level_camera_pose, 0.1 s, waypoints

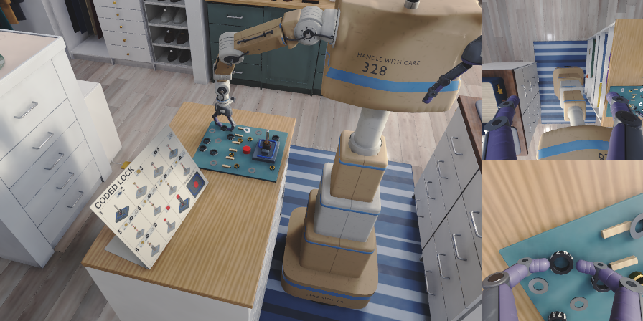R -86 1050 1274, 0 100 0, 79 0 -62, 34, tips 0 -26 130, 0 25 130. L 491 446 631, 0 100 -1, -98 0 22, 126, tips 0 75 146, 0 -74 147. Base. Camera 1062, 0 70 71, 100 1 0
R479762569500600500579500438034t500500500i500500500 L623612408500600499402500522126t500500500i500500500 B500500500

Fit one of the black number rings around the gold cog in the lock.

R479763569500600500578500438026t500502500i500494500 L623612408500600500402500522126 B500500501
